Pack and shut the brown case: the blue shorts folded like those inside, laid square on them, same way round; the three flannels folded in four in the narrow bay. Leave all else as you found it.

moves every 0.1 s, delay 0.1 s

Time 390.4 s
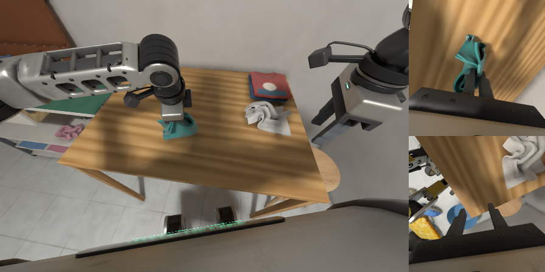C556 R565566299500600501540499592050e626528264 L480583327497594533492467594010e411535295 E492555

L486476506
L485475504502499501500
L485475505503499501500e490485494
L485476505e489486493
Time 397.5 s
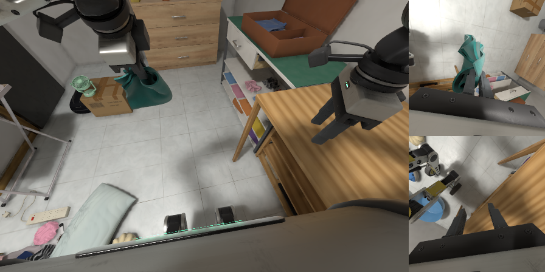C556 R565565299500600500540499592050e626528265 L461551335494590542488457590009e399519287 E492555

B503500501
B509500500
L500500500 B516500500
B522500500
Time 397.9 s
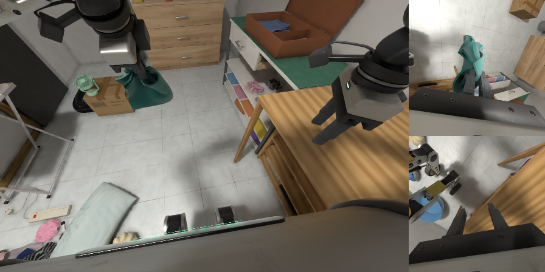C556 R565565299500600501540499592050e626528265 L462550335494590542488457590009e399519288 E492555

B527500500
B533500500
B539500501
B544500501
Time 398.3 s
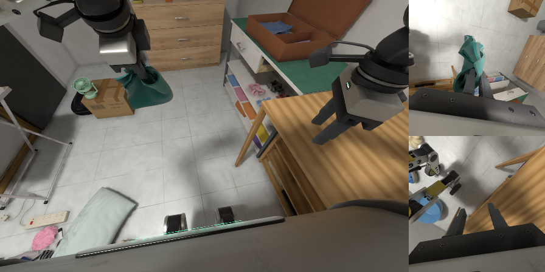C556 R565565299500600501540499592050e626528265 L462550335494590542488457590009e399519288 E492555

B548500500
B553500500
B557500500
B560500500
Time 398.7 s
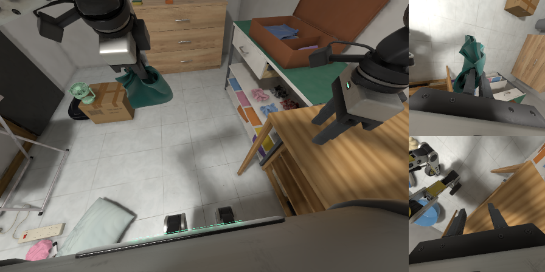C556 R565565299500600501540499592050e626528268 L462550335494590542488457590009e399519291 E492555

B563500501
L500500500500501500500 B566500501
B569500500
B570500500
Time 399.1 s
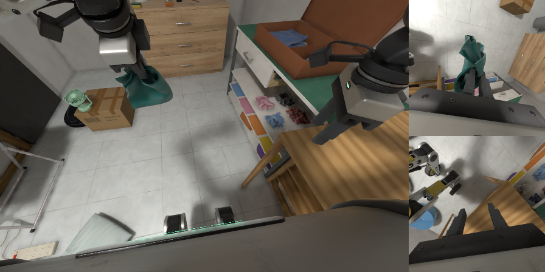C556 R565565299500600501540499592050e626528264 L462550335494590542489457590009e399519287 E492555

B571500500
B571500501
B571500501
B570500500
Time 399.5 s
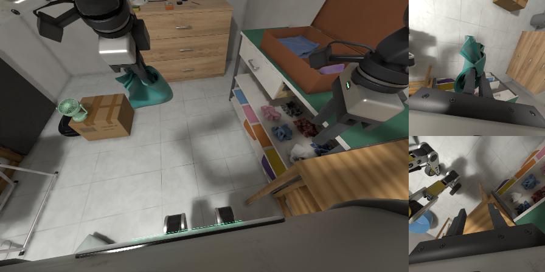C556 R565565299500600501540499592050e626528264 L462550335494590542489457590009e399519287 E492555

B570500500
B568500500
B565500500
B562500501
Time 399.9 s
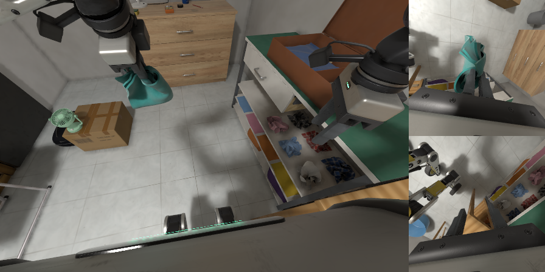C556 R565565299500600501540499592050e626528268 L462550335494590542489457590009e399519291 E492555

B560501501
B556500500
B552500500
B547500500
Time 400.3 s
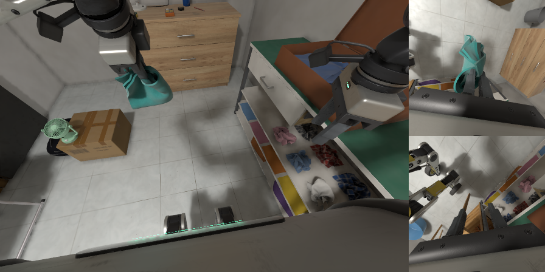C556 R565565299500600500540499592050e626528267 L462551335494591542489457590009e399519290 E492555

B542500500
B537500500
B531500500
B526500500
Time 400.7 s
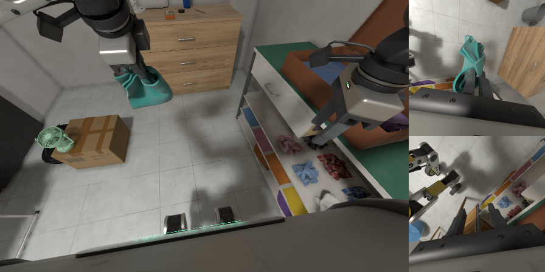C556 R565565299500600500540499592050e626528266 L462551335494591542489458590009e399519289 E492555

B520500501
B513500501
B507500500
B503500498
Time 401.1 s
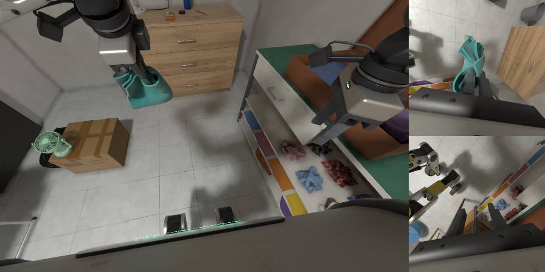C556 R565565298500600500540500592050e626528264 L462551335494591542489458590009e399519287 E492555

B502500494
B505500488
B509500480
B512500473
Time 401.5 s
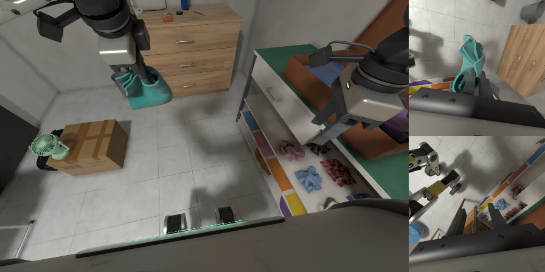C556 R565565299500600501540499592050e626528265 L462550335494590542489457590009e399519287 E492555

L501500501 B514500467
R501500500 B516499461
R501500500 B519499455
B522499449
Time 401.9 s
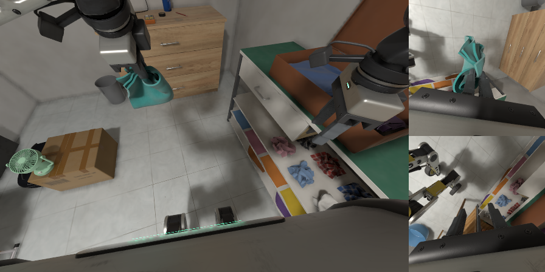C556 R565565299500600501540499592050e626528264 L462550335494590542489457590009e400519287 E492555

B524499443
B525498438
R501500500500501500500 L501500500 B527498434
B529498431
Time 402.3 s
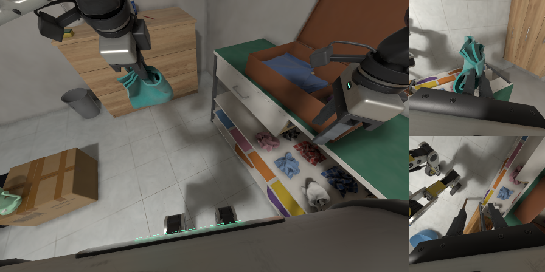C556 R565565298500600501540499592050e626528264 L462550335494591542489457590010e400519287 E492555

R500500500 B530498427
B531498424
B533498421
B534498420
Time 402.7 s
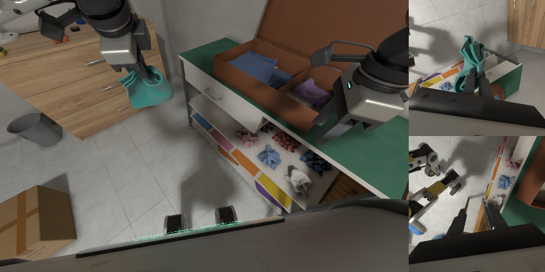C556 R565565298500600501541499591050e626528264 L462550335494590542489457590010e400519287 E492555

B534497419
B534497418
B534497418
B534498418
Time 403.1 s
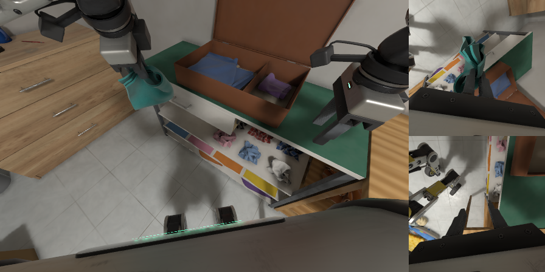C556 R565565298500600501541499591050e627528262 L462551335494591542489458590010e402519293 E492555

B533498419
B532498421
B531497424
B531498427
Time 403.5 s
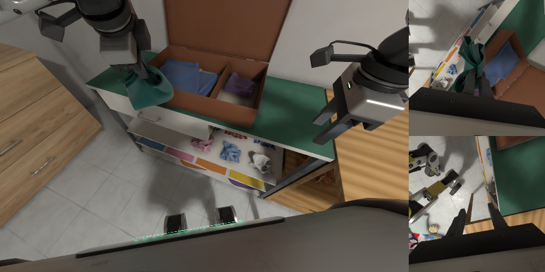C556 R565565298500600501541499591050e626528264 L462551335494591542489458590010e400519287 E492555

B529498431
B527498434
B525499438
B524499443
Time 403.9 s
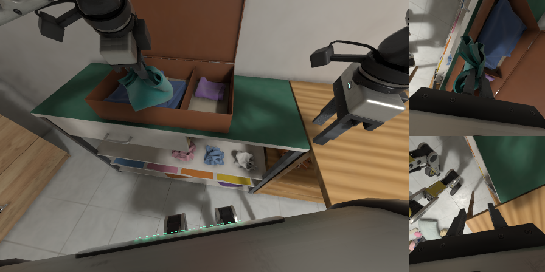C556 R565565298500600501541499591050e626528264 L462551335494591542489458590010e400519287 E492555

B522499449
B519499455
B516499461
B514500467
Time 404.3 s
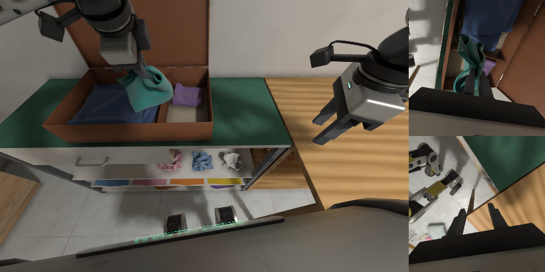C556 R565565298500600501541499591050e626528264 L462551335494591542489458590009e400519287 E492555

R499500500 B511500473
L499500500 B508500480
B505500487
R500500500 L499500499 B503500494
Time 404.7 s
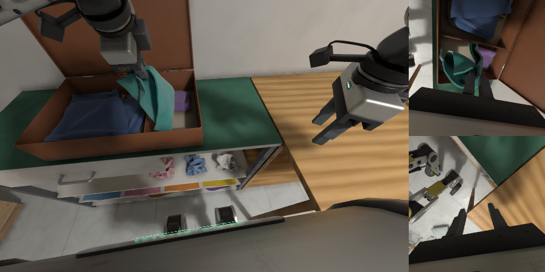C556 R565565298500600501541499591050e626528264 L462551335494591542489457590009e400519287 E492555

hold
hold
hold
hold
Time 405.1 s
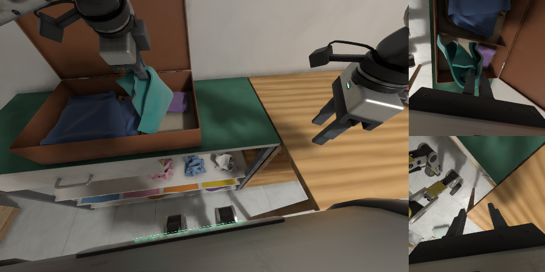C556 R565565299500600501541499591050e626528264 L462551335494590542489457590009e399519287 E492555

hold
E511494
E532483
E550473
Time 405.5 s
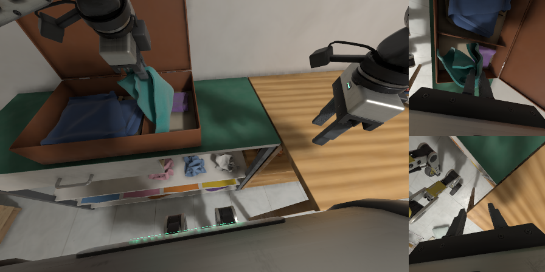C555 R566566298500600501542499591050e626528263 L463551335495590542490457590009e400520288 E492555

E551472
E535481
hold
hold
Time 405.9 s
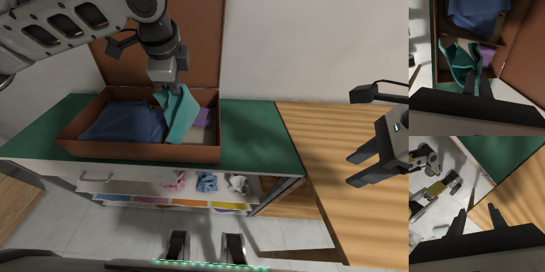C549 R577567282500600501559499581050e630530236 L483552339503590543507457590009e412521305 E504549

hold
hold
hold
hold
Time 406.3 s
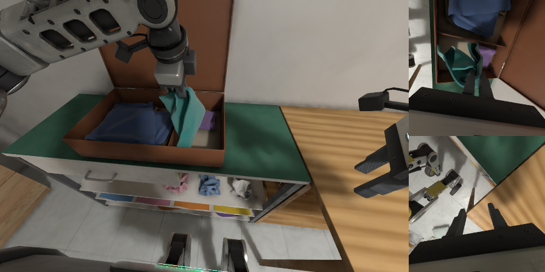C549 R578568281500600501560499580050e630530233 L485553339504590542509457590009e414522307 E505548

hold
hold
hold
hold
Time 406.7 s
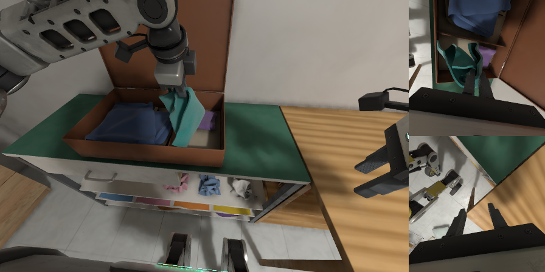C549 R578568281500600501560499580050e630530233 L485553339504590542509457590009e414522307 E505548

hold
hold
hold
hold
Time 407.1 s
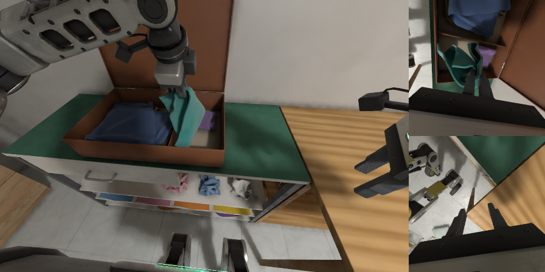C549 R578568281500600501560499580050e630530233 L485553339504590542509457590009e414522307 E505548

hold
hold
hold
hold
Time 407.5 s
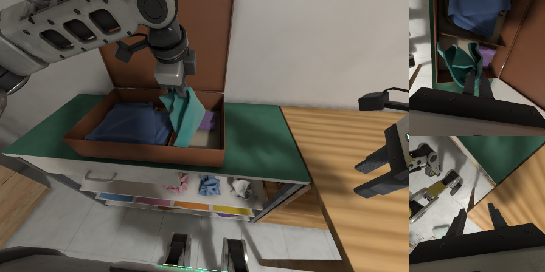C549 R578568281500600501560499580050e630530233 L485553339504590542509457590009e414522307 E505548

hold
L505501507501500500500
L509503514502500500500
L511504517503500500500
L510503516503500499500
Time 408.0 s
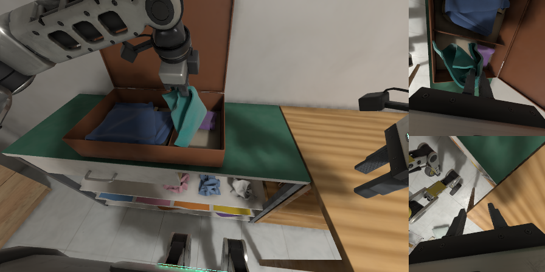C549 R578567281500600501560499580050e630530233 L487553341504590543509457590009e416522308 E505548

L510503516503500499500
L510503517503499500500
L511503516503499500500
L510503515503500499500
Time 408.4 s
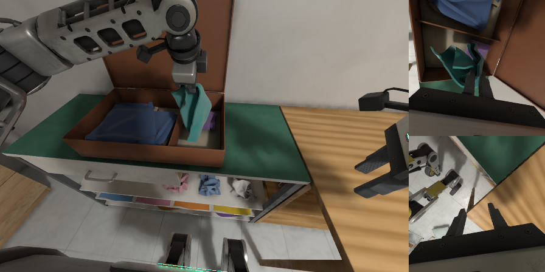C549 R578568281500600501560499580050e630530233 L492555350504588547508453588009e421523310 E505548

L506502509
L502500503501500500500
hold
hold
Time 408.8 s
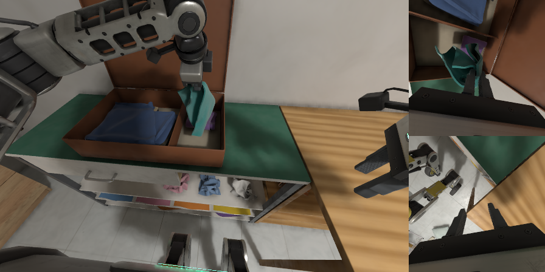C549 R578568281500600501560499580050e630530233 L495556354505587550508450586009e424523311 E505548

hold
hold
hold
hold
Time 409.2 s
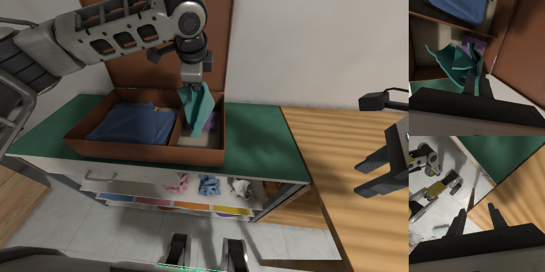C549 R578568281500600501560499580050e630530233 L495556354504587550508450586009e424523311 E505548

hold
hold
hold
hold
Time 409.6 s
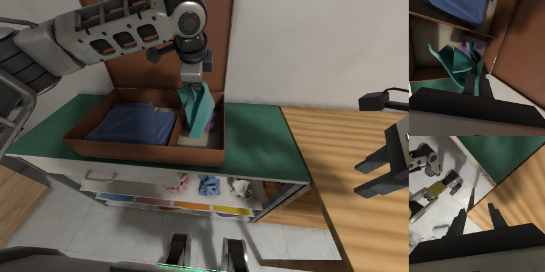C549 R578568281500600501560499580050e630530233 L495556354504587550508450586009e424523311 E505548

hold
hold
hold
hold
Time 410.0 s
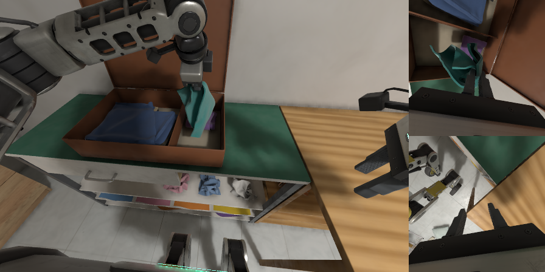C549 R578568281500600501560499580050e630530233 L495556354504587550508450586009e424523311 E505548

hold
hold
hold
hold
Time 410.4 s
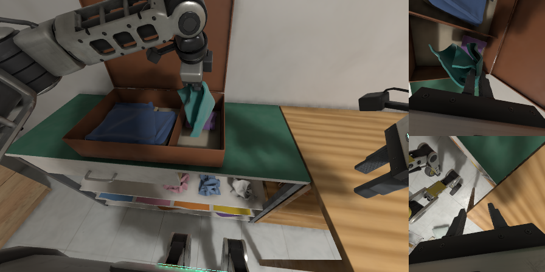C549 R578568281500600501560499580050e630530233 L495556354504587550508450586009e424523311 E505548

hold
hold
hold
hold
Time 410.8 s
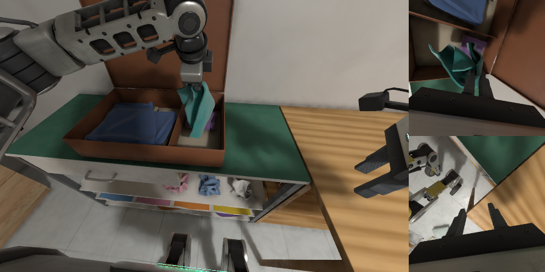C549 R578568281500600501560499580050e630530233 L495556354504587550508450586009e424523311 E505548

hold
hold
hold
hold
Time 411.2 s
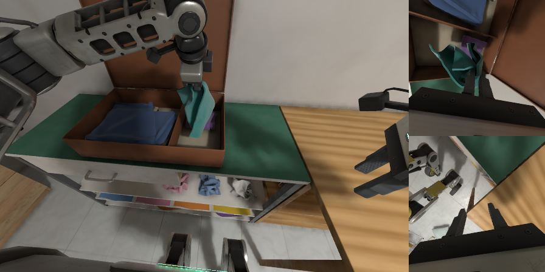C549 R578568281500600501560499580050e630530233 L495556354504587550508450586009e424523311 E505548

hold
hold
hold
L496506499
